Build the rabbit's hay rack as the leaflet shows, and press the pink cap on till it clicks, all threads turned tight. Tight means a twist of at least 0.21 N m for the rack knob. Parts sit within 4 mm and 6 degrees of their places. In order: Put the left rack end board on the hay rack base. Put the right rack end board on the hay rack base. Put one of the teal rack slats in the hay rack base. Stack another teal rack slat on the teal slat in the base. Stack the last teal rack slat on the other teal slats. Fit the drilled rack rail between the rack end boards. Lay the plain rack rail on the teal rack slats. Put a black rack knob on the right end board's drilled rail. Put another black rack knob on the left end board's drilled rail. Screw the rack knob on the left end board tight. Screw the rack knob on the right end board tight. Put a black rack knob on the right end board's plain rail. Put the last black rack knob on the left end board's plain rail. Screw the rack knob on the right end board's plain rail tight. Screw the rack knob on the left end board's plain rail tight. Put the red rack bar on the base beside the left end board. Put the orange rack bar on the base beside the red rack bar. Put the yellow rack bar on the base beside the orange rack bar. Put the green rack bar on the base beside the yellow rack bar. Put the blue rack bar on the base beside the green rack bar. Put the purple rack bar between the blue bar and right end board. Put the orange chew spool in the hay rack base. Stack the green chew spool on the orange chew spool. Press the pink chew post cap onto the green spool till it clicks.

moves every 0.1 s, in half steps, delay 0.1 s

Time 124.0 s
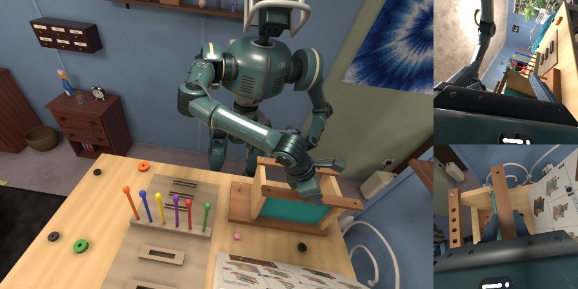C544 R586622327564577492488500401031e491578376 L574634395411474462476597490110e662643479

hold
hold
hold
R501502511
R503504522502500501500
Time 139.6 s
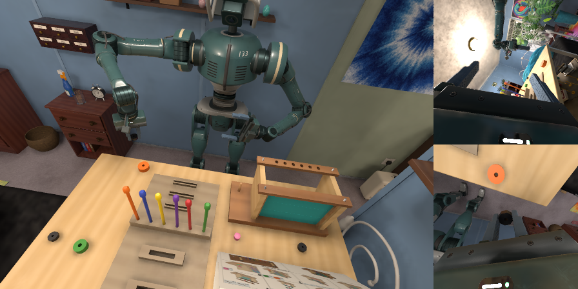C544 R430647409493599514409499459027e397576464 L526634419404474486475597496110e633644479

R574462545507500501500
R560470534504500501500
R541480525
R523490513503500500500
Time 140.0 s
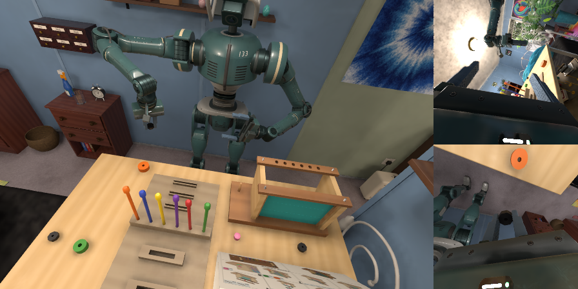C544 R444640418491598518409499459027e399572462 L526634419404474486475597496110e633644479

hold
R502500501
hold
hold
hold
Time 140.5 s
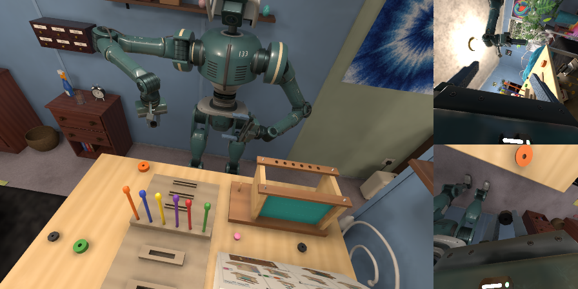C544 R446639419491598519409500459027e399571461 L526634419404474486475597496110e633644479

hold
B501496500
B503492500
B504488500
B505484500
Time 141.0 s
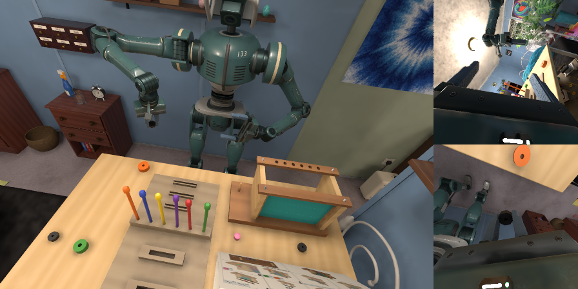C544 R445639419491598519409499459027e397571461 L524634419404474486475597496110e631644478

B505480500
B506477500
B508474500
B509471500
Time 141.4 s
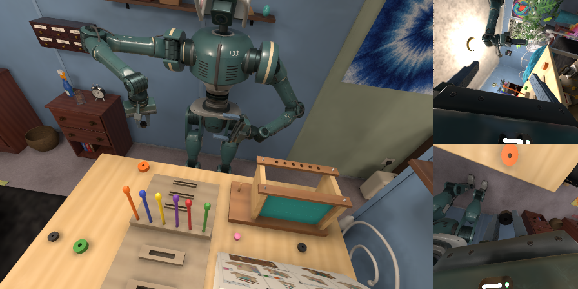C544 R434639418491598519409500459027e389571460 L514634418404474486475597496110e622644477

B509469500
B509466500
B510465500
B511464500
